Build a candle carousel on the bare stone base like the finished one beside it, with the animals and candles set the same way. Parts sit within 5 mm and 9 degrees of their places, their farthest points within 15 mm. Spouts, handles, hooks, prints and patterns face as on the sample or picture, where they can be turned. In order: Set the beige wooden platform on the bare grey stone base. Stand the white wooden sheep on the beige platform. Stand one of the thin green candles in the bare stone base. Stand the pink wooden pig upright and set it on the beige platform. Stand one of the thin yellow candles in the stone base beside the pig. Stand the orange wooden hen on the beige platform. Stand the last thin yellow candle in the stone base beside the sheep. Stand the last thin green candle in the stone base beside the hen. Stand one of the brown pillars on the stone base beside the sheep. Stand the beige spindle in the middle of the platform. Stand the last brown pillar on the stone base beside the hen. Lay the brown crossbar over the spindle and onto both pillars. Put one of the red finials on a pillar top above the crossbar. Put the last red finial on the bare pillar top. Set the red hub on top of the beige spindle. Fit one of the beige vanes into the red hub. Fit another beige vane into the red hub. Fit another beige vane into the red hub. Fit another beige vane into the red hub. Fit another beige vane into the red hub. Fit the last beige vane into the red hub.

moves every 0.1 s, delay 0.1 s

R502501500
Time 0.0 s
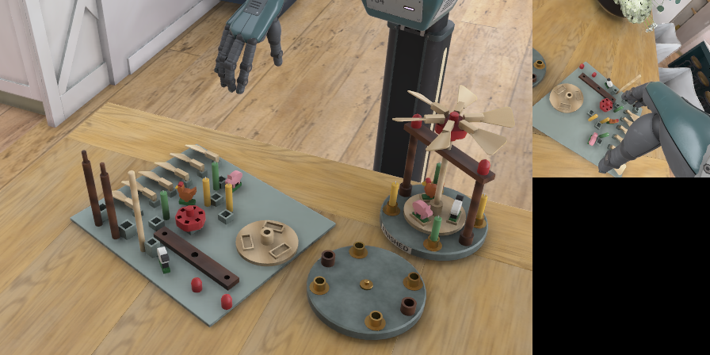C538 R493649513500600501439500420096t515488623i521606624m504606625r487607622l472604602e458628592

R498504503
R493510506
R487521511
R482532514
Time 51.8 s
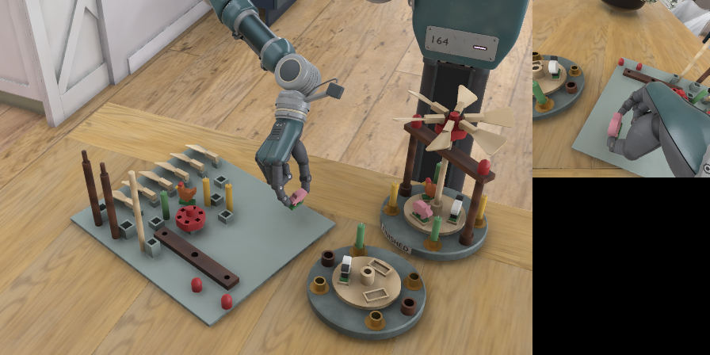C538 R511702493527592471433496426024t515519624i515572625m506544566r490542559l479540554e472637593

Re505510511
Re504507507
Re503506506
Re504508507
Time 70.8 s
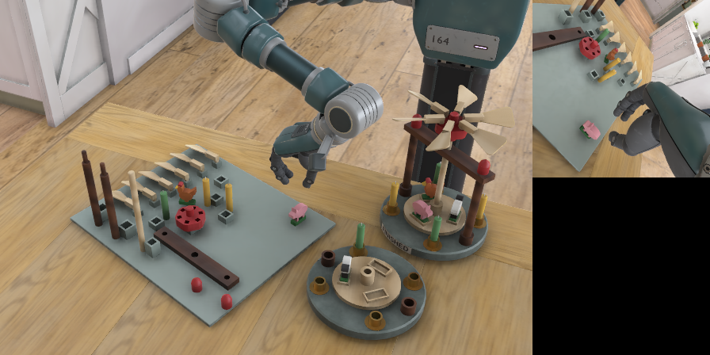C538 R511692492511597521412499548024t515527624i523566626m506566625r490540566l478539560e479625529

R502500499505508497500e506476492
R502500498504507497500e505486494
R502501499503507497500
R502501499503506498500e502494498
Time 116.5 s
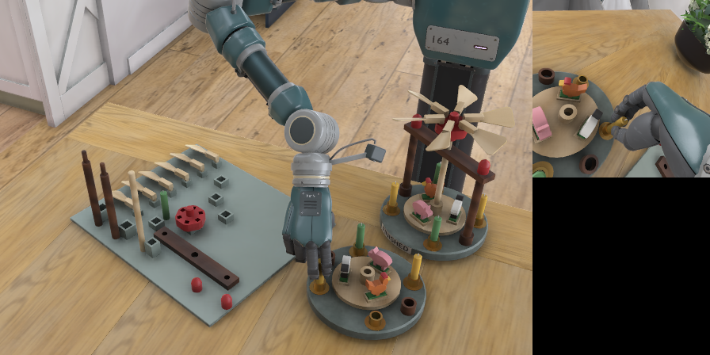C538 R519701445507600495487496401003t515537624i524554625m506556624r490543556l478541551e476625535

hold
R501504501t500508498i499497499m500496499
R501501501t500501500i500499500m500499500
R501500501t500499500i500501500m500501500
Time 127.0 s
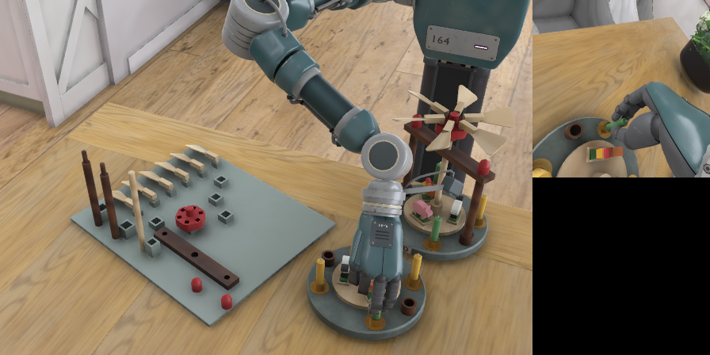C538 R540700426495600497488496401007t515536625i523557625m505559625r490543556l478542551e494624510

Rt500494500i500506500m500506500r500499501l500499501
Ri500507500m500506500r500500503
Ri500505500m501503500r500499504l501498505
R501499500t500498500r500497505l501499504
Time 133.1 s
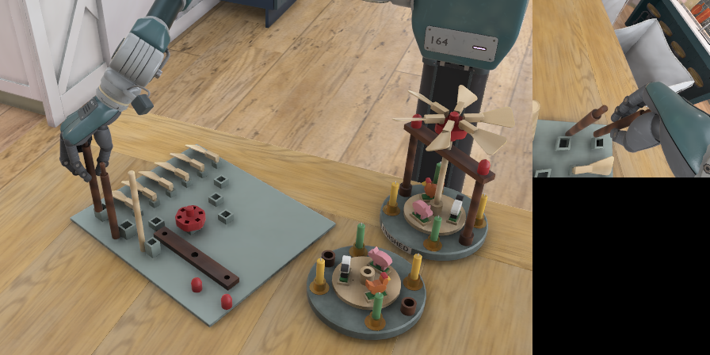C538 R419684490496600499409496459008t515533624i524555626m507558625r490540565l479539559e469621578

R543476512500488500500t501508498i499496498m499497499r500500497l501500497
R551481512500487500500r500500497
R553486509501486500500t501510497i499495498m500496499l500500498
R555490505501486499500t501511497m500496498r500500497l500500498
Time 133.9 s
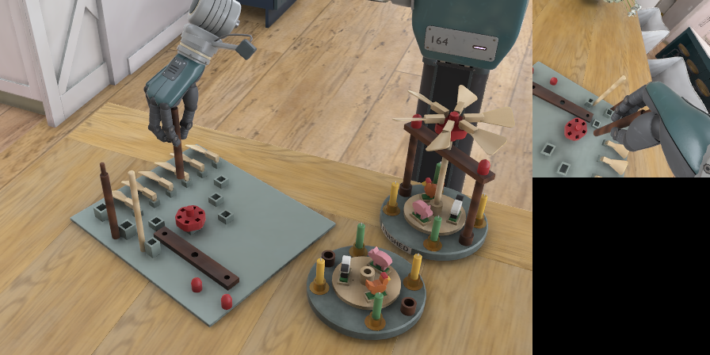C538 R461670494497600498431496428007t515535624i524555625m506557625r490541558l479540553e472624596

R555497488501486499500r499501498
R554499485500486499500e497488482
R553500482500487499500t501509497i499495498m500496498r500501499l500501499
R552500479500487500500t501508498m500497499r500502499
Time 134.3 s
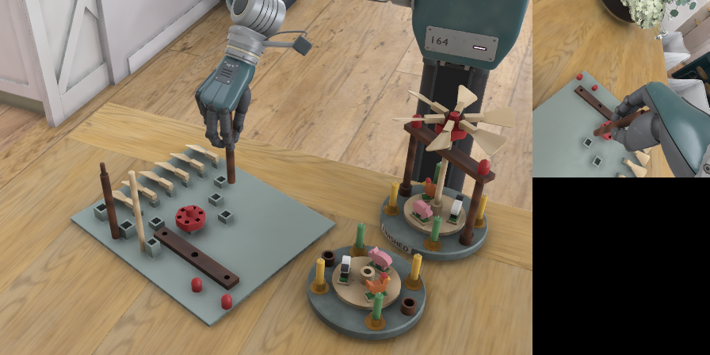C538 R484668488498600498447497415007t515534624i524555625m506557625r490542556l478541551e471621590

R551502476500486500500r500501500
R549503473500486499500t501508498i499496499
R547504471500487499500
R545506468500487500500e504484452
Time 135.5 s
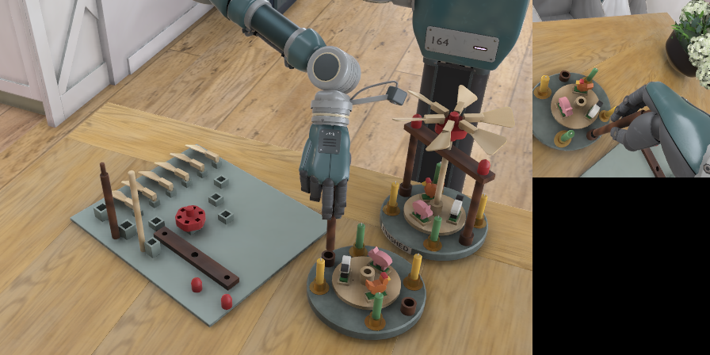C538 R524683459499600498487498401007t515534624i524555626m506557625r490543556l478542551e473614544

Rt501508498m500497499
hold
hold
R502502501499500501500
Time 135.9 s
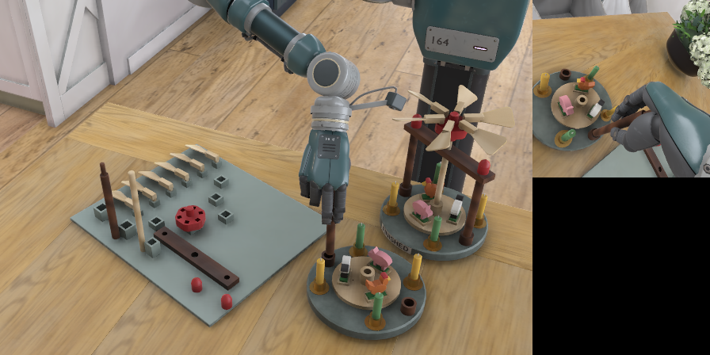C538 R524684459499600498487498401007t515534624i523555625m506557625r490543556l478542551e473616544

R502503502498500501500
hold
R502501501
hold
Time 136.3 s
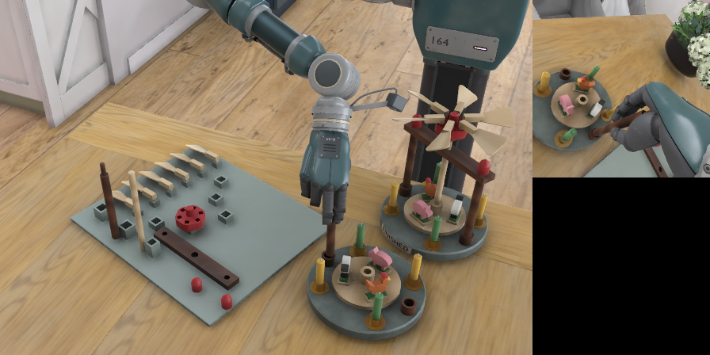C538 R524685460498600496487496401007t515534624i523556625m506557625r490543556l478542551e473616544

hold
R501501499500500502500
R500501499501500503500
hold
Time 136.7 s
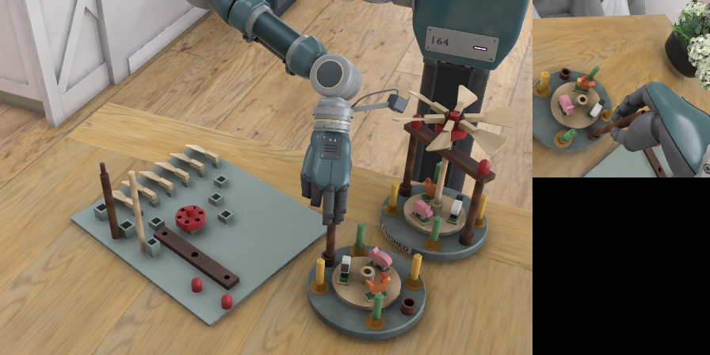C538 R524685459497600496488496401007t515534624i523556625m506557625r490543556l478542551e473616543

hold
R501500501500500501500
hold
hold
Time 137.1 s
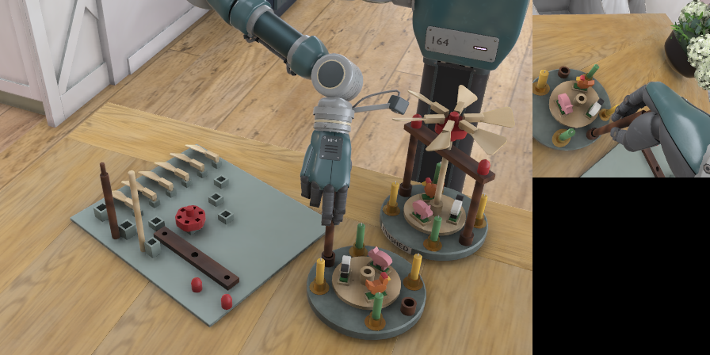C538 R524685459495600497488497401007t515534624i523556625m506557625r490543556l478542551e474616543

R502502500
R503503500
R502505500500500499500
R502506501e500498501
R501507501
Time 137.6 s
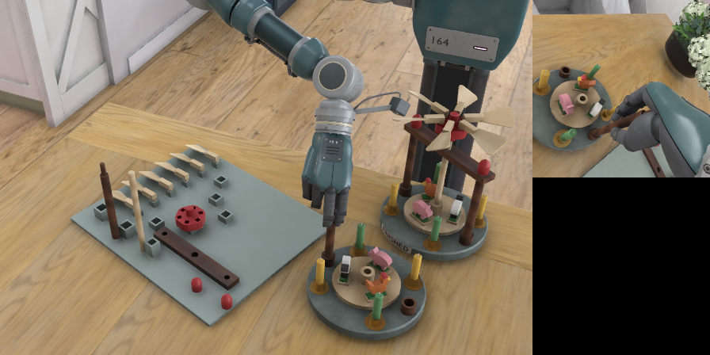C538 R524686459496600497488497401007t515534624i523556625m506557625r490543556l478542551e474616542

R501507501
R501508501t501509497m500496498
R501508501t501510497i499495498
R501507500t501511497i499494498m500495498
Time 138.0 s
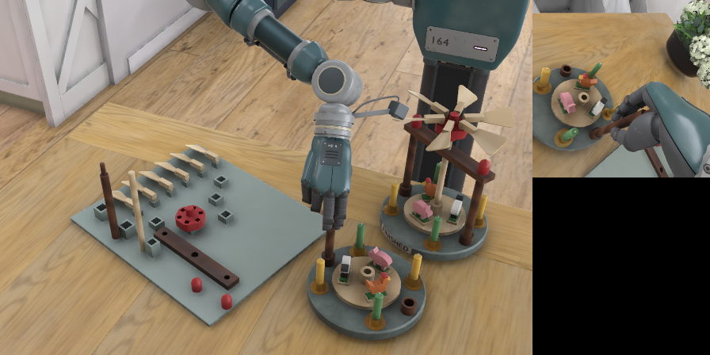C538 R524688459496600497488497401007t515534624i523555625m506557625r490543556l478542551e474617542

hold
hold
hold
R500507500498500500500t500506498i499497499m500498499
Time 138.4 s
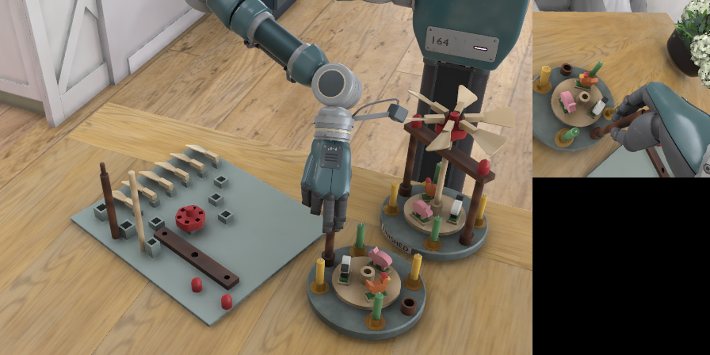C538 R524689459496600497488497401007t515534624i524555625m506557624r490543556l478542551e474617541

R500512500496500500500t500500499i499500500m500499500
R500512499t500499500i500501500m500501500
R500511498t500499500i500502500m500503500
R500513498t500499500i501503500m500504500
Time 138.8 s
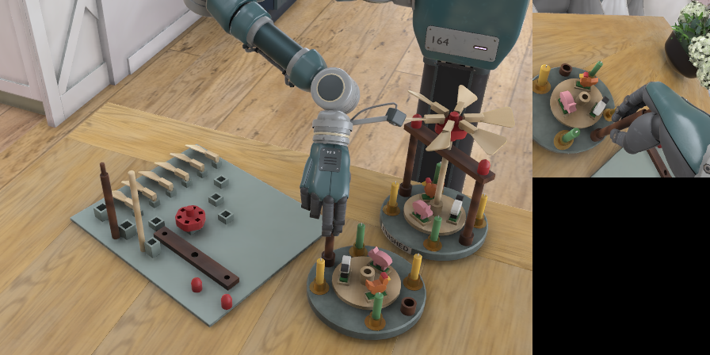C538 R524691459496600494488493401010t514531624i523555625m506557624r490543556l478542551e474619542

R500514498500500500500t501500500i500504500m500504500
Rt501498500i500508501m500506501r500499502l500498503
Rt501498500r500498506l500499503
Rt501499499i500505500r500500505l501498506
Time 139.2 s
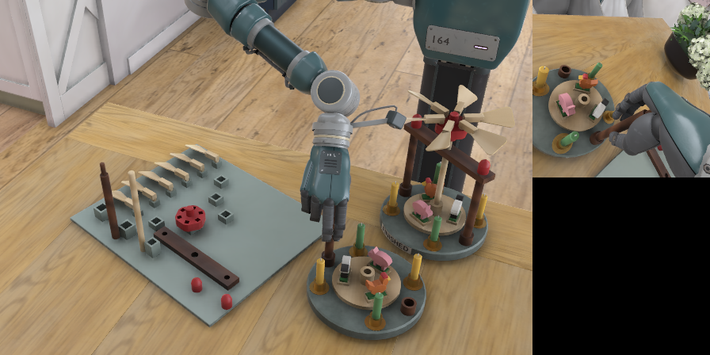C538 R524692457496600492488492401021t514527625i523562626m506563625r490542557l478541552e474620541

Rt501500499r500499503l501500504
R500514503m500501500r500500502l500500503
R499516505502501499500t501501500r500500502l500500502
R499518508504501498500t501502500r500500502
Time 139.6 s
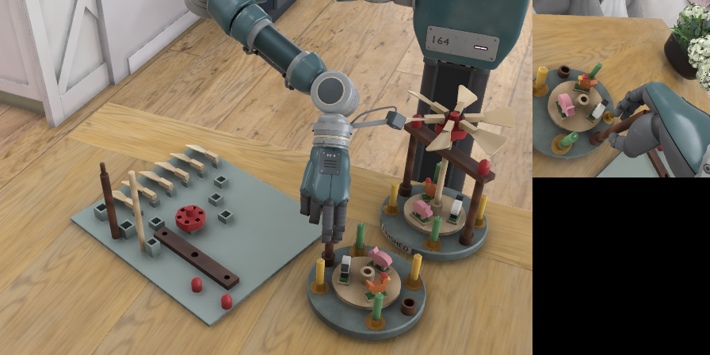C538 R524692457496600492488492401025t515525624i523565625m506565625r490541562l478540557e474620541

Rr500500502
Rt500502500r500500502l500500501
R500518503r500500502
Rr500499501l501499501
R500515503r500499501
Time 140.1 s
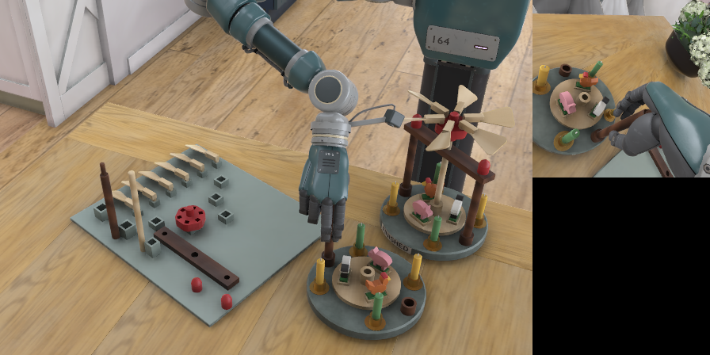C538 R524692458498600493488493401022t515528624i523565625m506565625r490541566l478540559e473620542

R499499504
R500480503
R501461501e499475511
R502451502t500498500i500502500m500502500
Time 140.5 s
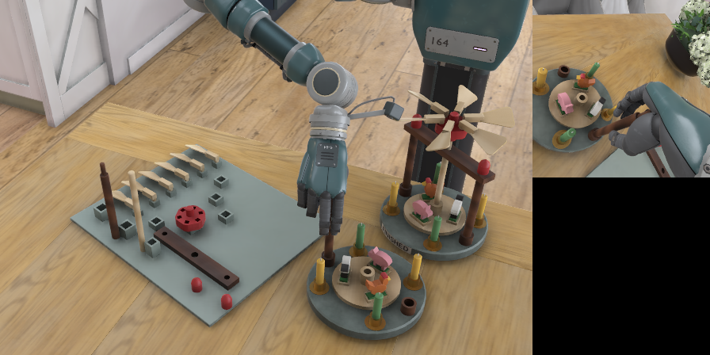C538 R523686459498600496487495401022t515528624i523565625m506565625r490540566l479539560e473618543

R503453503
R500460502m500501500
R492469502501504500500
R483477503501508500500
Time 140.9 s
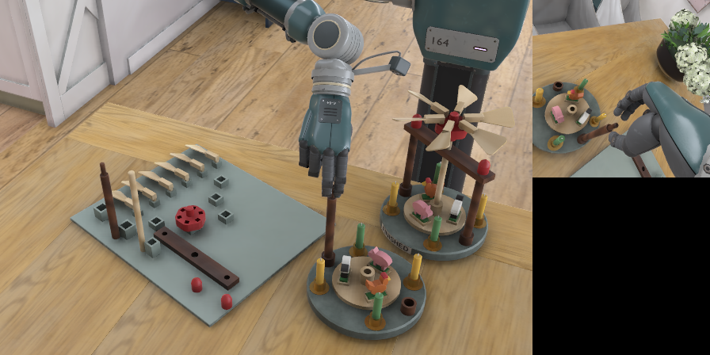C538 R523667459498600495486495401026t515526624i523567625m506567625r490540566l479539560e474608548

R470484505500513500500
R458488506500516500500e496497522
R452492507500518500500e496499523
R451494508500518500500e496502522
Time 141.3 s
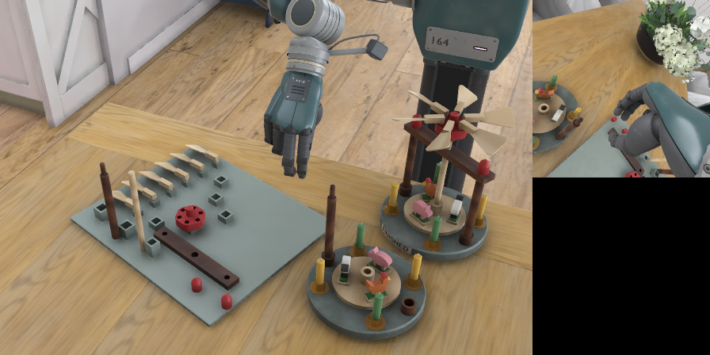C538 R507659461498600496466496406026t515526624i523567625m506567625r490540566l479539560e472606555

R451497508500518501500
R451498507500518501500
R451500507500518500500
R451500508500518500500
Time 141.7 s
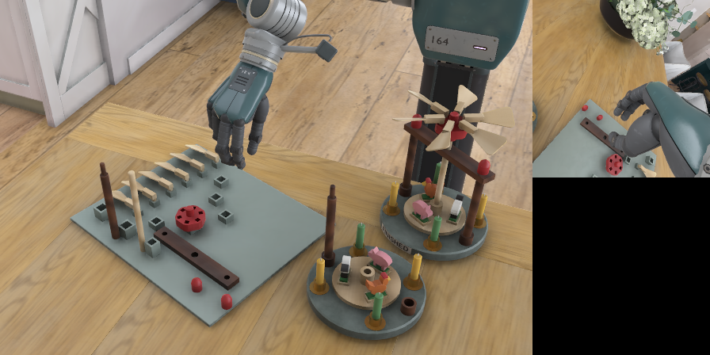C538 R485658465497600497442496419026t515526624i523567625m506567625r490540566l479539560e471608563

R451501508500517500500
R451502507500517501500e500500505
R451503507500518501500
R452505507500518500500
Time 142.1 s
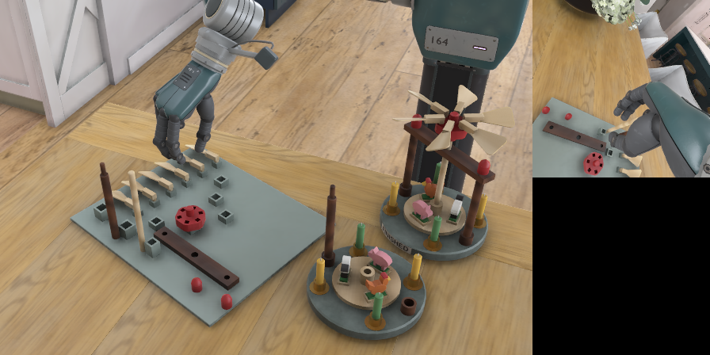C538 R463659468497600498423496437026t515526624i523567625m506567625r490540566l479539560e470610567

R454509508500517500500
R459511507500516501500
R473514504500512501500
R487514502500507501500
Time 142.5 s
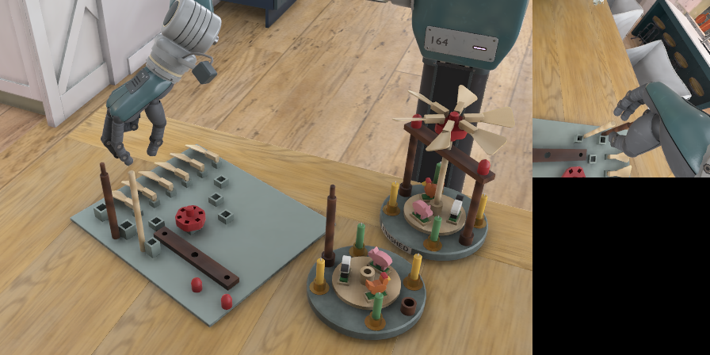C538 R443663472497600499409497458026t515526624i523567625m506567625r490540566l479539560e470611566

R496508501
hold
hold
hold
hold
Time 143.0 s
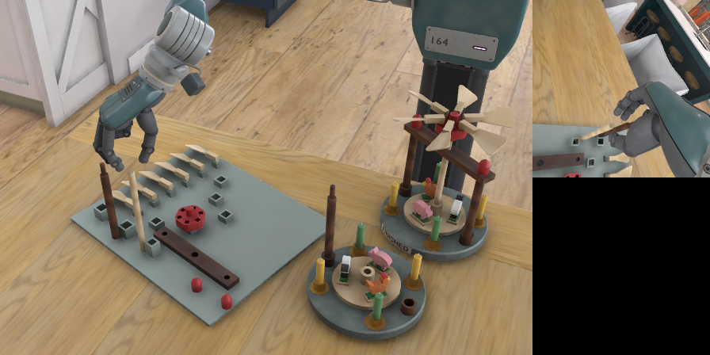C538 R441666472496600500408496461026t515526624i523567625m506567625r490540566l479539560e470612565

R501508500
R501517499500501499500
R501524499
R501527500
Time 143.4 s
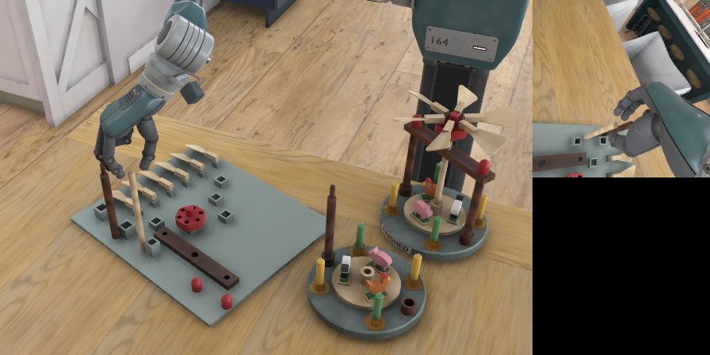C538 R441670471497600500408497462026t515526624i523567625m506567625r490540566l479539560e470613564

R502529501e500504498
R502530501
R502529500
R501528500t500502500i500498500m500497500
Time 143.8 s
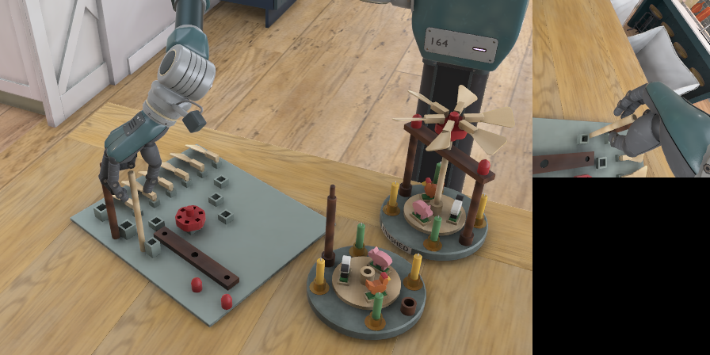C538 R441683471497600500408497462026t515526624i523567625m506567625r490540566l479539560e469616563

R501522500t500504500i500495500m500495500
R501515501m500495500
R501508501t500504500i500495500m500495500
Rt500503500i500495500m500495500
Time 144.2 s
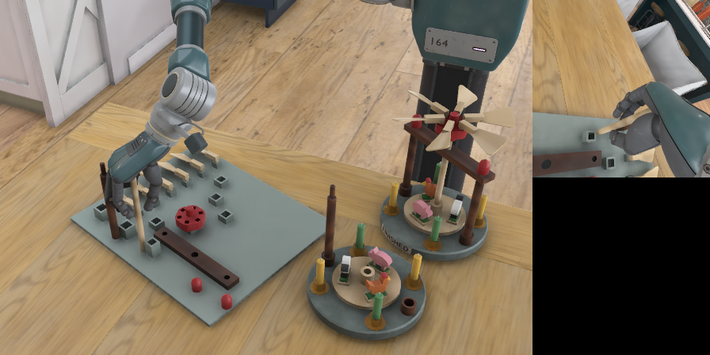C538 R441692471497600500408497462017t515530624i523563625m506562625r490540566l479539560e469619561

Rt500503500i500495500m500495500
Rt500503500i500495500m500495500
Rt500503500i500495500m500495500
Rt499503500i500495500m500495500
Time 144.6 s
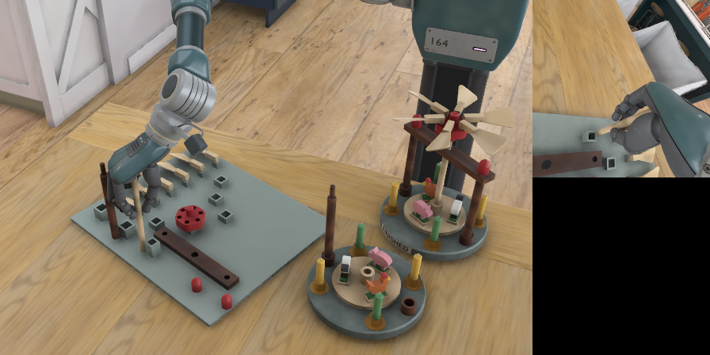C538 R441692471497600500408497462008t516533624i524557626m507556625r490540566l479539560e469619561

R502498501499499500500t499499500i500495500m500499500
R503489501499498500500t500504499i500499499m500498499r500500499
R505478500500496500500t501507498i499499498m499498498r500500497l500500498
R513466497500492500500t501506499l500500497
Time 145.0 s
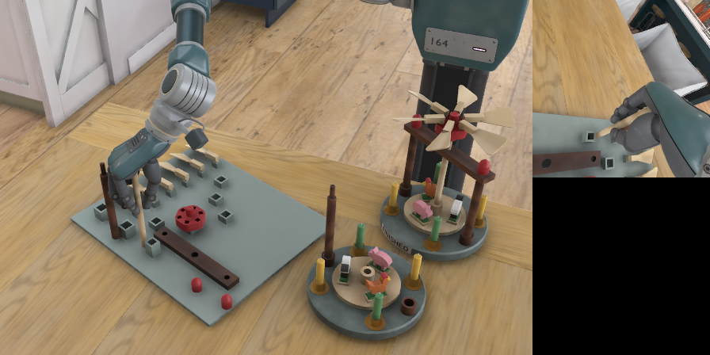C538 R441688471497600499408497460005t515534624i524553625m507554626r490540566l479539559e469619562

R523460495500488500500t501506498m500497498r500500497
R533461493500486500500t500506498i500497499r500500497l501500497e501487506
R541467491501487500500r500500497e502485500
R546473489501487500500r500500497l501501498
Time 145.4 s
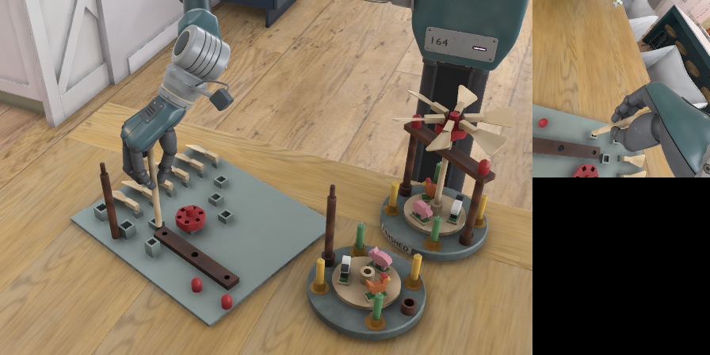C538 R452672469497600498417497444003t516535624i524554625m507554625r490540562l479539556e469615566

R549479488500486500500m499496498r500500497l500501498
R550483488500486500500
R551486488500487499500
R553490487500487499500m500496499r500501499l500501498e504488484
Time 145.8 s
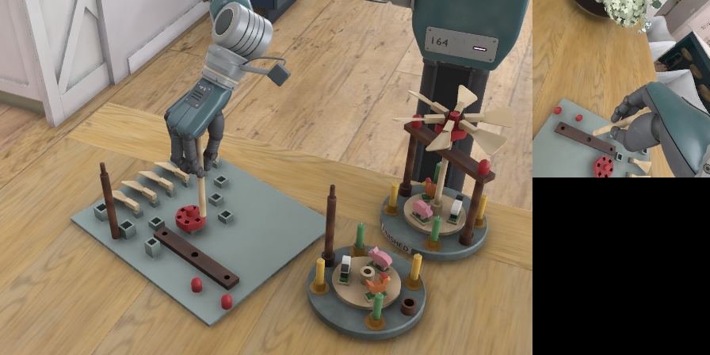C538 R473663463497600498430497429003t516536624i524553625m506554625r490540559l479540553e470610563

R553493487500487500500
R553495488501487500500
R553498488501487499500r499501499
R553501487500486499500
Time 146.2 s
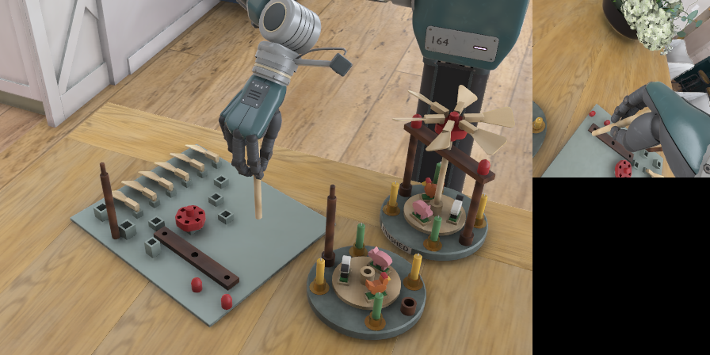C538 R496660457498600499445498416003t516535624i524553624m506554625r491541558l479541552e473606554

R553504487500486500500e510492473
R553507487500487500500m500496498r500502499l500501500e512492471
R552510487500487499500e512496471
R550516488500487499500e512501471
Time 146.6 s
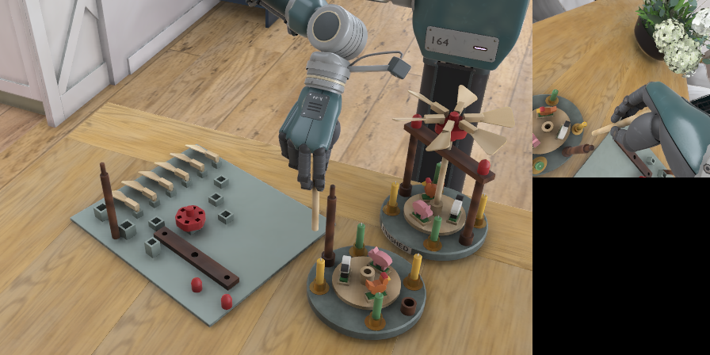C538 R519662451499600499463498407003t516535624i524553624m506554625r490542557l478542551e477603541

R547522489500487500500t499507498e513503471
R538528491500488500500t499506498i499498500
R527530494500489499500
R514525497500493499500t499507498
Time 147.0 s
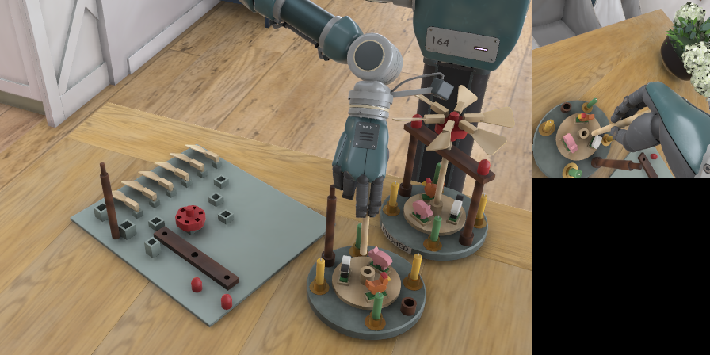C538 R537672446499600499482499402003t516535624i524553625m507554625r490543556l478542551e483605528

R505518499499496500500
R502509501
R502503501
hold
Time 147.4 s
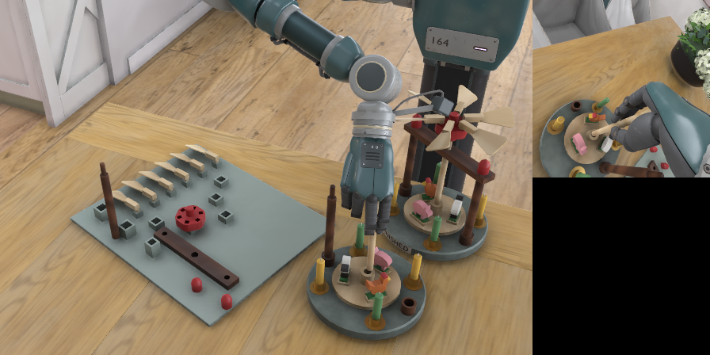C538 R539678445500600499487499401003t515535624i523553625m507554625r490543556l478542551e483609525

hold
R501501501500500501500
R501502501500500502500
R501502501500500502500
R501502501500500502500
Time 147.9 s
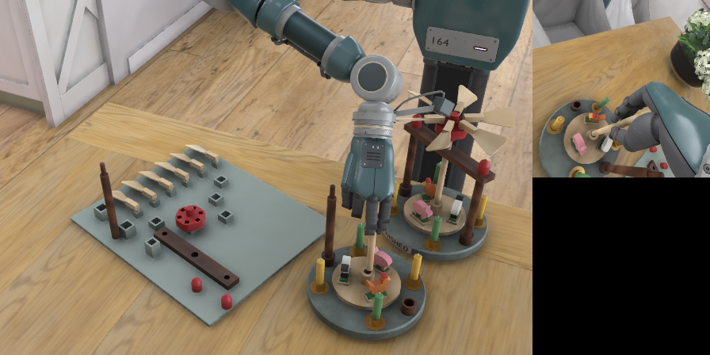C538 R539678445499600498487498401003t515535624i523553625m507554625r490543556l478542551e483609525

hold
hold
hold
R502501500499500501500
R502503500
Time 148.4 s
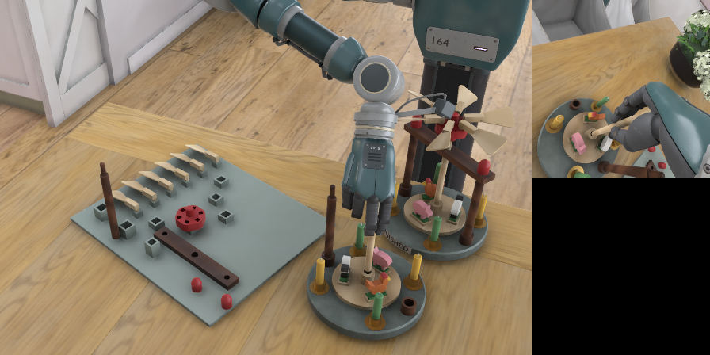C538 R539679445497600499487498401003t515535624i523553625m507554625r490543556l478542551e484609524

R502505501
R501507501
R501507500
R501508500
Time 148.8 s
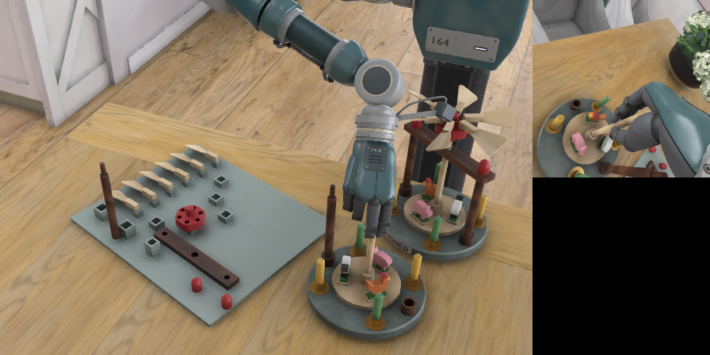C538 R539680445496600498488497401003t515535624i523553625m507554625r490543556l478542551e484610524

R501509501t500508498m499495497
R501510501t500509497
Rt500510497i500498499
Rm500495498
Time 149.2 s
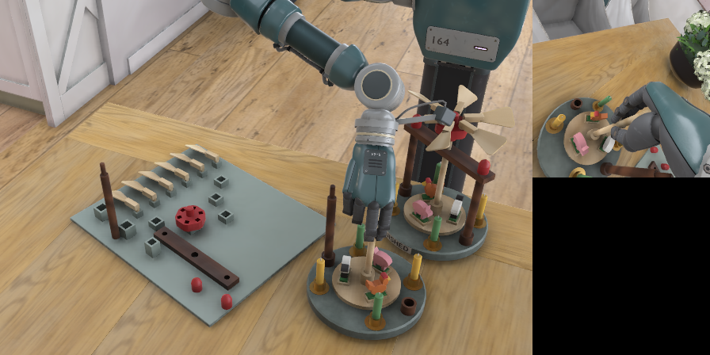C538 R539682445496600497488497401002t515535624i523553625m506553624r490543556l478542551e484611523

hold
hold
R500506499496501500500t500505499i500499500m500497499
R499507497493500500500t499500500i499500500m499500500
R499507498493500501500t500499500i500501500m500501500
